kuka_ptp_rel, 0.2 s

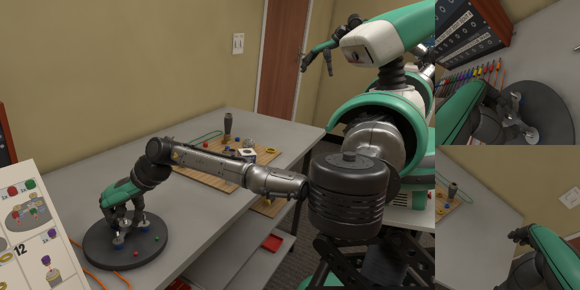R joints 62 119 -16 122 113 -73 21, 395 -376 300, 0 0 -100, 100 0 0, 96, tips 15 -12 123, 21 106 124, 4 106 125, -13 107 122, -28 104 102. L joints 73 99 -66 103 67 -54 47, 494 553 54, 2 -1 -100, -86 -52 -1, 16, tips 15 -24 125, 15 -65 126, 7 -45 63, -10 -42 56, -22 -41 51. Torso joints 159. Base. Camera 21 890 496, 51 -76 -40, -82 -57 4

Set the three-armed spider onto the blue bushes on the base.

R: PTP_REL {A1 0.19, A2 0.05, A3 -0.18, A4 0.01, A5 0.04, A6 0.01, A7 -0.08}
L: PTP_REL {A1 0.61, A2 0.38, A3 1.22, A4 0.47, A5 1.03, A6 -1.55, A7 -1.01}
L: GRIP(18.4)
L: SET_thumb({thumb_x -0.1, thumb_y 2.7, thumb_z 0.2})
L: SET_index({index_x -0.1, index_y -1.1, index_z 0.2})
